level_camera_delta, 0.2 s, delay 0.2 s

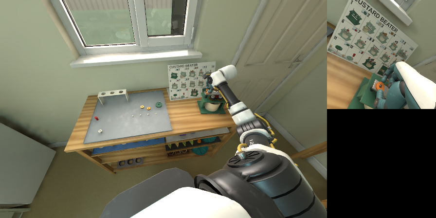R 317 496 620, 0 100 0, 2 0 100, 10, tips 17 29 107, 18 63 108, 7 45 65, -10 42 58, -22 41 53. Base. Head -25 48. Camera 1542, 0 74 67, 100 0 0

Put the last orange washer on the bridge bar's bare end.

R600471511501515499490t501502498i501496498m500500500r500500500l500500500 B500500500
